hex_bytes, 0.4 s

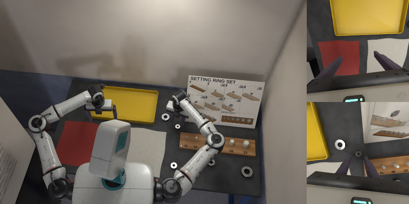R 110 1665 927, 0 100 0, 92 0 -39, 50. L -304 1569 898, 0 100 0, 100 0 -2, 128. Base. Camera 1739, -1 84 54, 100 2 0

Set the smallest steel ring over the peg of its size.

80D8189838008008009B6800800800800800800000800800800
